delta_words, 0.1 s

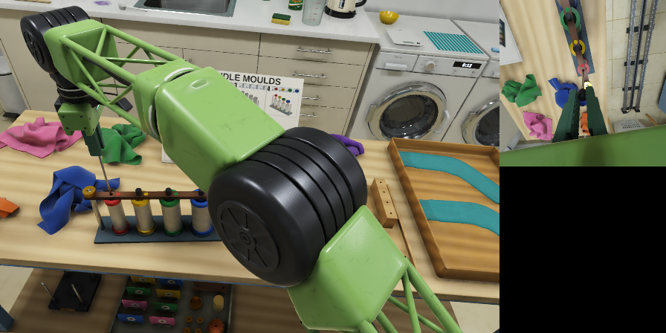R -281 488 539, 1 100 0, 8 0 -100, 13. Base. Camera 760, 5 68 73, 100 -8 0

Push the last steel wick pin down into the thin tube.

R down 4 tipaway 0 close 13 B500500500
